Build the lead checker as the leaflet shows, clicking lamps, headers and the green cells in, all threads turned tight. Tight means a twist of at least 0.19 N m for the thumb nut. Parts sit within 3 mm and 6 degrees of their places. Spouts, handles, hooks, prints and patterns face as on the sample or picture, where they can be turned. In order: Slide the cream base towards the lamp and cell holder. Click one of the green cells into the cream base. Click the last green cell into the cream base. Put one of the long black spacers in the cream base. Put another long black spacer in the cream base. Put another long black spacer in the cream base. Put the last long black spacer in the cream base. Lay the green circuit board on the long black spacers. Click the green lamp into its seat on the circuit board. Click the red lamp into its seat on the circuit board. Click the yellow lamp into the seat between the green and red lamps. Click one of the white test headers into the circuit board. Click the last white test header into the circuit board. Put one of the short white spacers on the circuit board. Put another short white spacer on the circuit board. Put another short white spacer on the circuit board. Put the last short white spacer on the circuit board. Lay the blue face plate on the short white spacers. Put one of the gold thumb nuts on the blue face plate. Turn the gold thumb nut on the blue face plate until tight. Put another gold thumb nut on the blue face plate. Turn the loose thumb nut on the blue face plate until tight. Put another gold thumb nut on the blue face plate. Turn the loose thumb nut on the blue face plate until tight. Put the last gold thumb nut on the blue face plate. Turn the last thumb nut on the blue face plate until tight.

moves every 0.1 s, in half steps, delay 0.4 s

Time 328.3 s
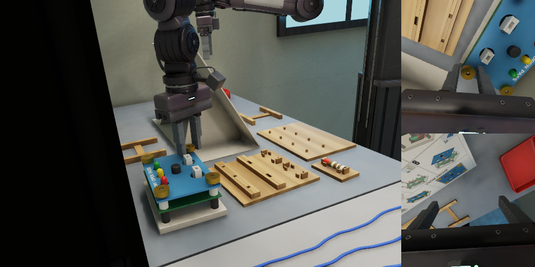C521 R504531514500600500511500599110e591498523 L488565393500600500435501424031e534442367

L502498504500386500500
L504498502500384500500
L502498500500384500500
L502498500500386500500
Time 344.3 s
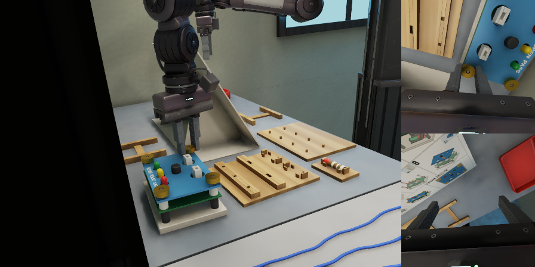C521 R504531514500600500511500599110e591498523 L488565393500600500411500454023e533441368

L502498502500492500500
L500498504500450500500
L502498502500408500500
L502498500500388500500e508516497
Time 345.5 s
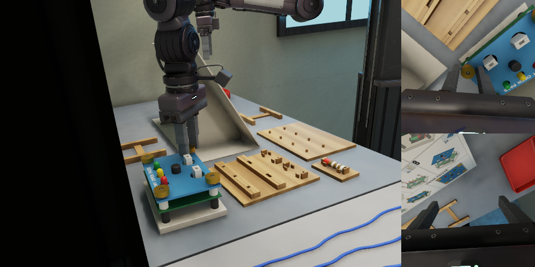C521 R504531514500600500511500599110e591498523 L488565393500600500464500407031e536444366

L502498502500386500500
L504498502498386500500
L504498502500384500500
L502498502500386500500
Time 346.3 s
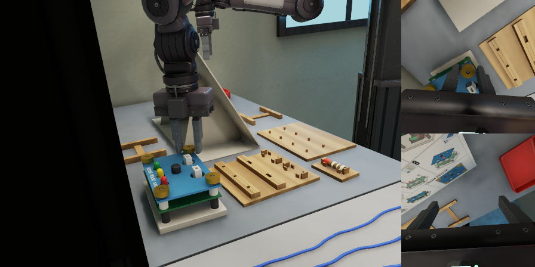C521 R504531514500600500511500599110e591498523 L488565393500600501598500481031e542451365

L504498502498386500500
L502496502498386500500
L502498502500384500481e506514504
L502498502500384500500
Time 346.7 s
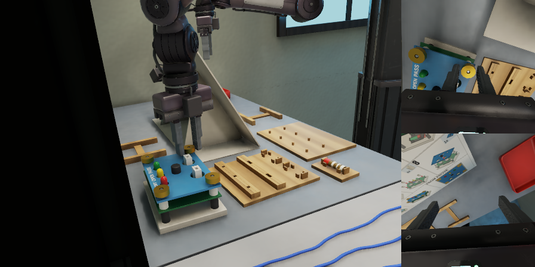C521 R504531514500600500511500599110e591498523 L488565393500600501577499564031e544454365

L502498502500394500469
L504498500500434500500
hold
hold
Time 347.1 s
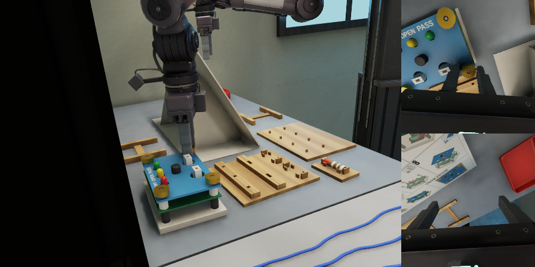C521 R504531514500600500511500599110e591498523 L488565393500600500500500600031e546458365

L502498500
hold
hold
L502498500500548500500
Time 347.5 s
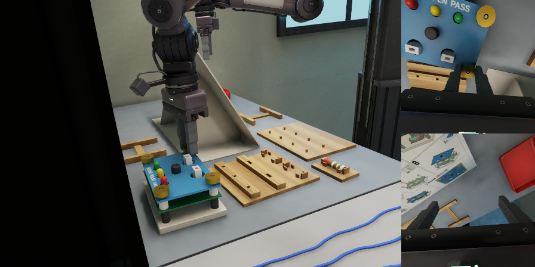C521 R504531514500600500511500599110e591498523 L488565393500600501451500587025e548460365

L502498500500598500500
L502498500500614500500
L502498500500614502500e484480499
L502498500500614502500
L504498500500616500500
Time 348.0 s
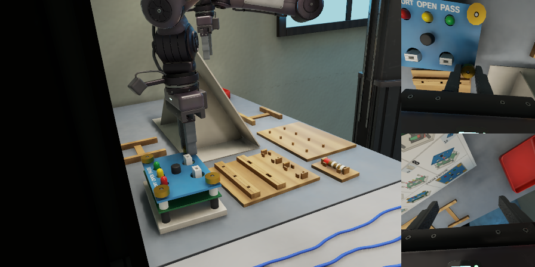C521 R505531514500600500511500599110e591498523 L488565393500600501474500597025e547459365

L504498500500616500500
L504498500500614500500
L504498500500614500500
L504498500500616500500
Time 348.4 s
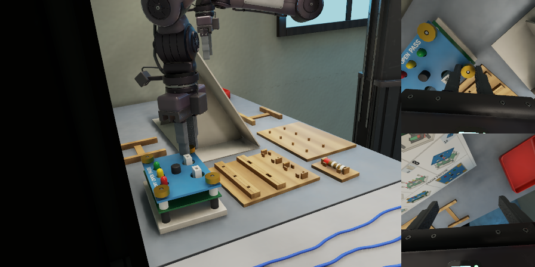C521 R504531514500600500511500599110e591498523 L488565393500600500558500582025e545455365

L504498500500616500500e482482505
L504498502500614500500
L504498502500614500500
L504498502500616500500
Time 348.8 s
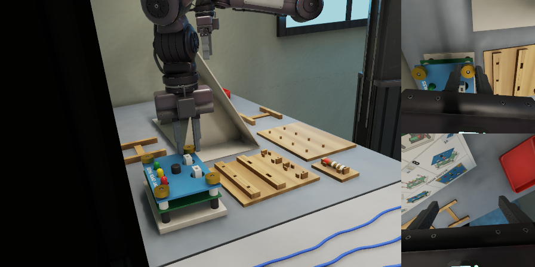C521 R504531514500600500511500599110e591498523 L488565393500600500600500508025e542452365

L504496500500616500500
L504496500502616500500
L504496500502616500500e483482507
L504496500500614502500
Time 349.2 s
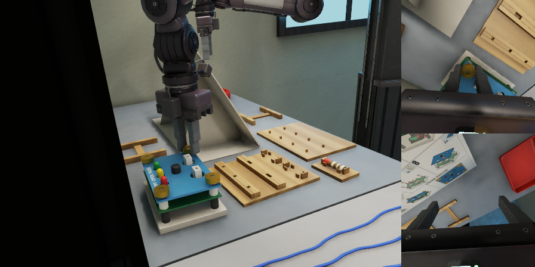C521 R504531514500600500511500599110e591498523 L488565393500600500570500428025e540449365

L504496500500614502500
L504496500500616500500
L504496500500616500500
L504496500500616500510e477480514
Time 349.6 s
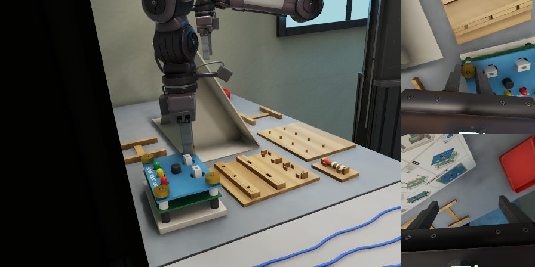C521 R504531514500600500511500599110e591498523 L488565393500600500489500401025e537445366

L504496500500614500500
L504496500500606500506
L504496500500566500500
L504496500500524500500
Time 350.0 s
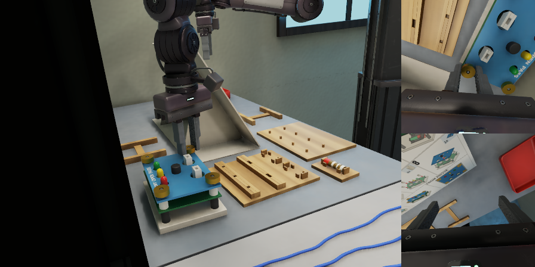C521 R504531514500600500511500599110e591498523 L488565393500600501416500445025e534442367

hold
L500498504500492500500
L500498504498450500500
L502498502498404500500
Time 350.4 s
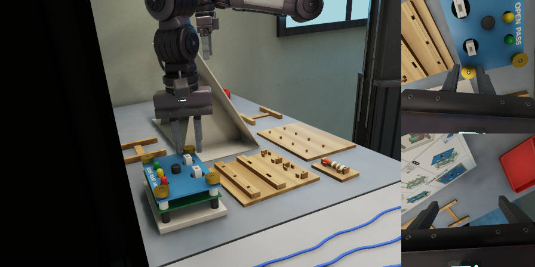C521 R504531514500600500511500599110e591498523 L488565393500600501400500504031e531438369

L504498502500386500500
L502498500500384500500
L502498500500382500500
L502498502500382500500
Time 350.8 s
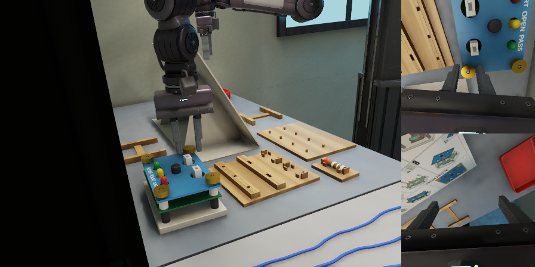C521 R504531514500600500511500599110e591498523 L488565393500600500402500478031e532439369

L502498502500382500500e506514500
L502498502498382500500
L502498502498384500500
L504498500500384500500
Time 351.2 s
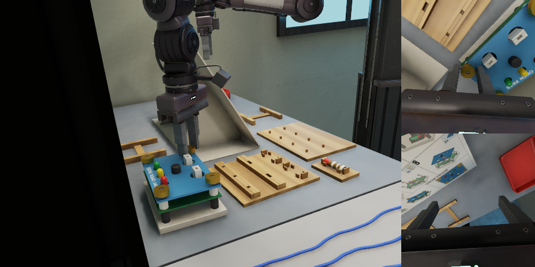C521 R505531514500600500511500599110e591498523 L488565393500600501456501410031e536443367

L504498502500382500500
L502498502500382500500
L502498502500384500500
L502498500500384500500e504514502
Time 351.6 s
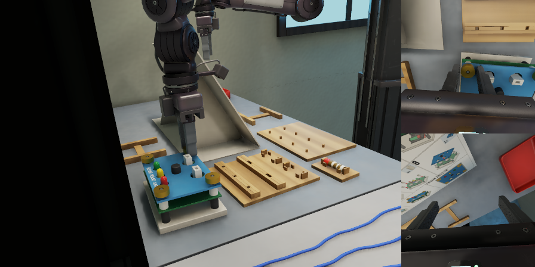C521 R504532514500600500511500599110e591498523 L488565393500600500542500409031e538447366

L502498502500382500500
L502498502500382500481
L504498500500382498500
L504498502500390498469
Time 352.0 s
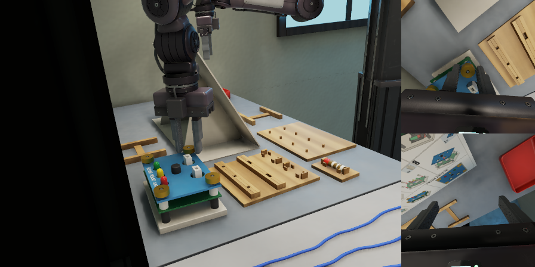C521 R504531514500600500511500599110e591498523 L488565393500600501597500476031e541451365

L502498502498432500500
hold
L502498502500498500500
hold
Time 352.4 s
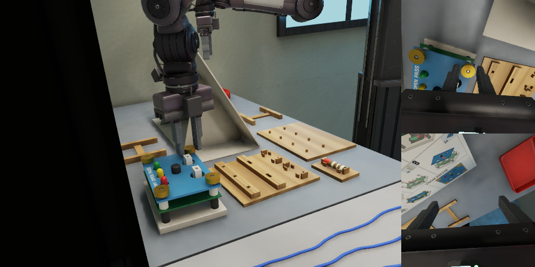C521 R504531514500600500511500599110e591498523 L488565393500600501579499561031e544454365

hold
L502498502500548500500
L502498502500594500500e484484503
L502498502500608500500
L502498502500610500500
